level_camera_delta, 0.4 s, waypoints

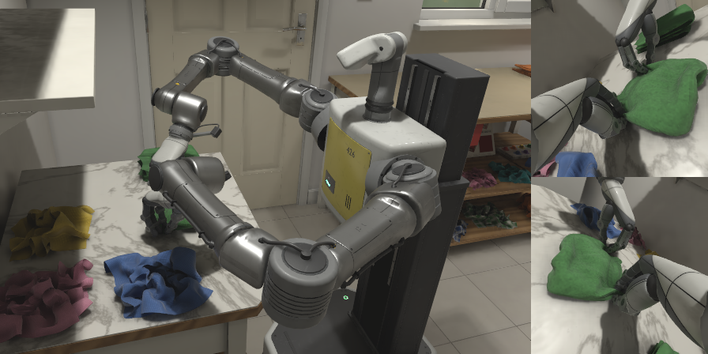R -219 641 1040, -4 100 -9, -45 -10 -89, 0, tips 18 47 132, 24 63 135, 6 63 134, -11 60 132. L -201 642 886, -8 100 6, 83 10 -55, 0, tips 18 -47 132, 25 -63 135, 6 -61 134, -11 -59 131. Base. Camera 1457, 2 49 87, 100 -5 0

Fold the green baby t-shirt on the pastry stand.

R498494500499501501500t501514494i499489496m500496499r500499500 L499493501500499501500t501487495i498511496m500503499r500500500 B500500500
